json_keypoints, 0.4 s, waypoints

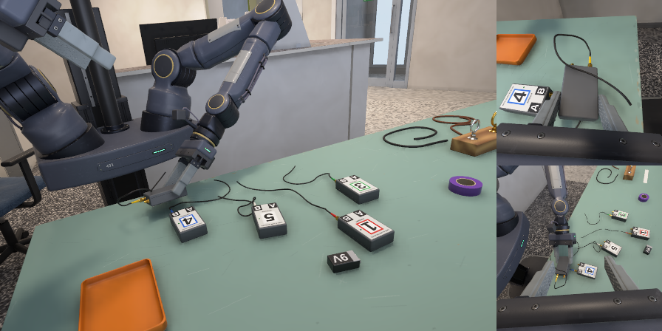R 501 -110 345, -15 72 -67, 98 21 0, 74. L 395 6 48, 12 -77 -62, -97 3 -23, 54. Camera 1022 -207 362, -76 52 -40, 59 80 -9
{"right": {"points": [519.5, -197.4, 425.7, 454.9, -120.2, 345.1, 547.3, -100.7, 345.1]}, "left": {"points": [380.5, 98.6, 122.2, 358.6, 6.8, 39.2, 431.1, 4.5, 56.0]}}

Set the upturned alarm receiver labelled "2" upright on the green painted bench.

{"right": {"points": [519.4, -197.4, 425.7, 454.8, -120.2, 345.1, 547.2, -100.7, 345.1]}, "left": {"points": [410.5, 126.2, 181.4, 389.9, 15.9, 127.9, 449.3, 11.7, 152.7]}}
